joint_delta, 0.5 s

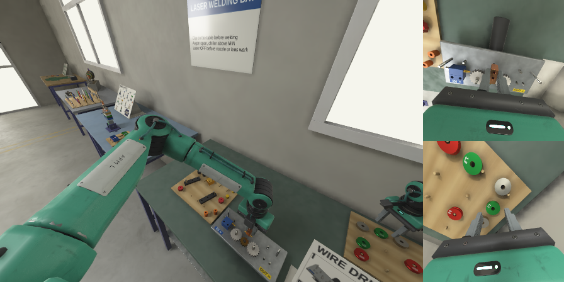R joints 91 58 -120 65 -77 64 -108, 639 -576 66, 0 0 -100, 92 38 0, 51. L joints 94 9 -115 103 89 -65 -114, 470 -44 94, -1 0 -100, -45 -89 1, 15. Torso joints 740. Base. Camera 142 20 691, 81 22 -55, 26 -96 0

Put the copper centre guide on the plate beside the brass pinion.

L493498494495490503492492 B500500500
